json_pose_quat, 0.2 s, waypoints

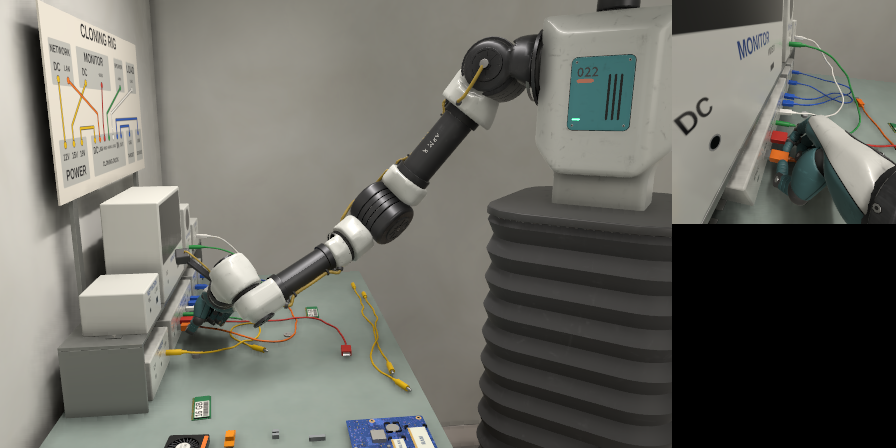R 296 -700 23, 29 -47 -83, -82 -57 4, 3, tips 17 33 107, 18 58 109, 6 45 63, -10 43 56, -22 42 51. Base. Camera 971 155 470, -80 -57 -21, -58 81 0
{"arm": {"position": [0.296, -0.700, 0.023], "rotation": [0.152, 0.850, -0.440, 0.246], "gripper": 0.003, "thumb": [0.017, 0.033, 0.107], "index": [0.018, 0.058, 0.109], "middle": [0.006, 0.045, 0.063], "ring": [-0.010, 0.043, 0.056], "little": [-0.022, 0.042, 0.051]}, "base": [0.000, 0.000, 0.000]}

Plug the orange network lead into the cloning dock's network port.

{"arm": {"position": [0.300, -0.704, 0.026], "rotation": [0.169, 0.850, -0.436, 0.244], "gripper": 0.000, "thumb": [0.022, 0.058, 0.090], "index": [0.024, 0.033, 0.090], "middle": [0.006, 0.044, 0.064], "little": [-0.021, 0.041, 0.052]}}
